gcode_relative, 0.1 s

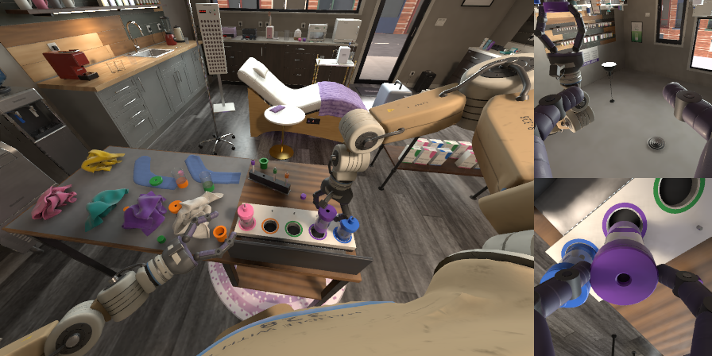R 313 -329 1013, 1 -4 -100, 93 37 0, 51, tips 0 -33 145, 0 34 146. L 350 4 1080, 36 -93 0, 93 36 0, 69, tips 0 43 146, 0 -42 147. Base. Head -22 46. Camera 78 -11 1513, 65 -27 -71, -38 -93 1

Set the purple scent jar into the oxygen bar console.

T1 G91 G1 X-0.2 Y1.9 Z-7.4 A0.3 B0.2 C0.0 S36.1
T2 G91 G1 X0.0 Y0.0 Z0.0 A0.0 B0.0 C0.0 S69.2
